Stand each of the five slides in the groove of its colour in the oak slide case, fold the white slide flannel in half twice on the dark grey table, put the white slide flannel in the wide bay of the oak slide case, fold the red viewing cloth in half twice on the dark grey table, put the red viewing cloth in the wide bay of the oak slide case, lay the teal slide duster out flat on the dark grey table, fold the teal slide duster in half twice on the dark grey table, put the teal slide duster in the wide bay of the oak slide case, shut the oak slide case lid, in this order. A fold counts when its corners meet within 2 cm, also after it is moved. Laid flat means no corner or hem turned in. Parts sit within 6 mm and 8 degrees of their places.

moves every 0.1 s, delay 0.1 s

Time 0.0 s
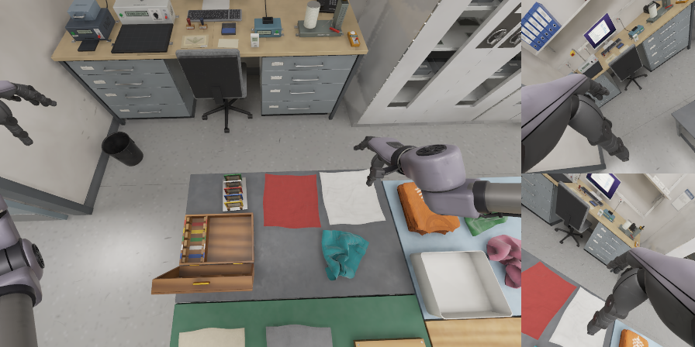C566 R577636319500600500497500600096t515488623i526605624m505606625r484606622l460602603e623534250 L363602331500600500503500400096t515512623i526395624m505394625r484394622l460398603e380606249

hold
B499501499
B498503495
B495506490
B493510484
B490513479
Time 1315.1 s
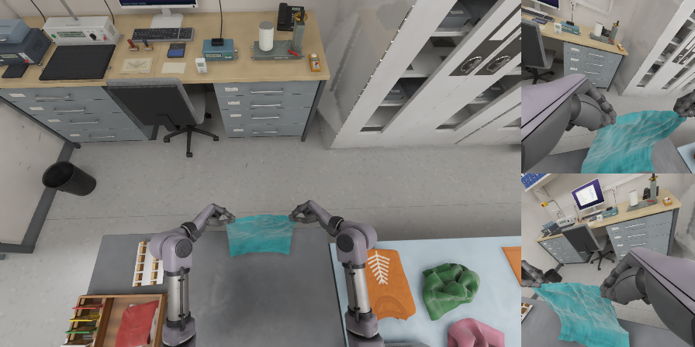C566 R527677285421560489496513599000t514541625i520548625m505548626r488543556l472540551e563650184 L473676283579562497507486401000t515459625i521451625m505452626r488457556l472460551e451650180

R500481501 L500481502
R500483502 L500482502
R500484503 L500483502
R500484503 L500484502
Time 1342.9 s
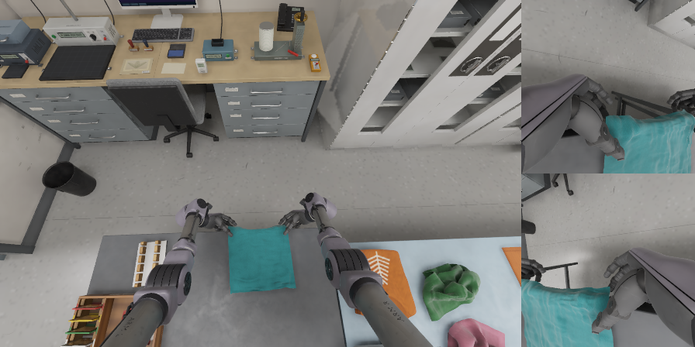C565 R525738287425535443497584555063t509491623i524580626m505557625r489540566l473538560e554643244 L466737285582535454504417444062t509509623i523420626m505443626r489460566l473462560e440645235

R496491499505501500500 L501492498504499501500
R497491498505500500500 L501492497505499501500
R499491498505500501500 L501492497505499500500
R500492498505500501500 L500492497504500500500
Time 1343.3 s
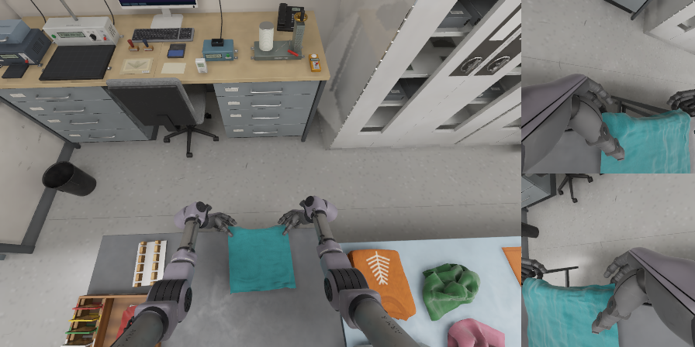C566 R523734287425539446498580561063t509491623i524580626m505557625r489540566l473538560e554648232 L467734285581539457505421438062t509509623i523420626m505443626r489460566l473462560e441649226

R501491499505500500500 L500492497504499500500
R500492499504500500500 L500493497504499500500
R500493499503500501500 L500494497503499500500
R500494500503501501500 L500495498503499500500
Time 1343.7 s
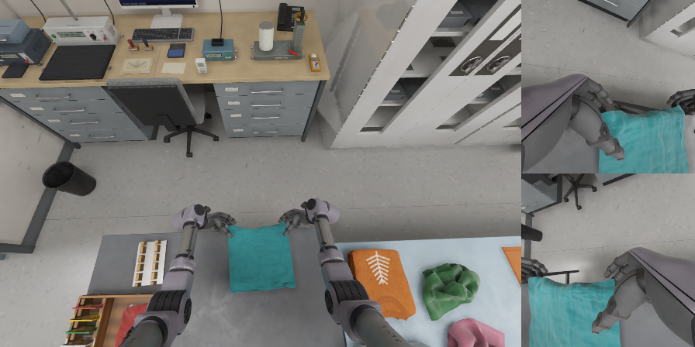C566 R523731287425542449497575566063t509491623i524580626m505557625r489540566l473538560e554650225 L467731285581541459504425434062t509509623i523420626m505443626r489460566l473462560e441651219

R501495501503501500500 L500496499
L500498500501500500500
hold
hold
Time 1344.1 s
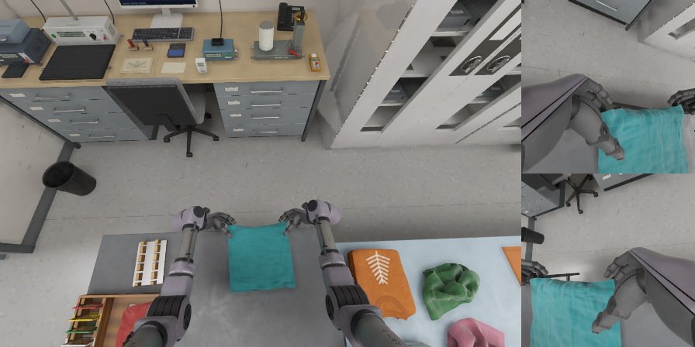C566 R524729287425544451498573568063t509491623i524580626m505557625r489540566l473538560e554651222 L467729285581542460505427432062t509509623i523420626m505443626r489460566l473462560e441651216

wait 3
L500499501
hold
L499500501
hold
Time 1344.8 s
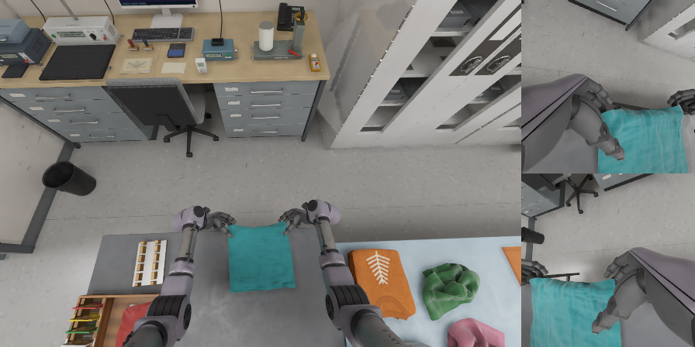C566 R524729287425544451498573568063t509491623i524580626m505557625r489540566l473538560e554651222 L467729285582542460505427432062t509509623i523420626m505443626r489460566l473462560e441651216

hold
hold
Lt501496500i499506500
Lt502485503i500504501
Lt503480504i500504501
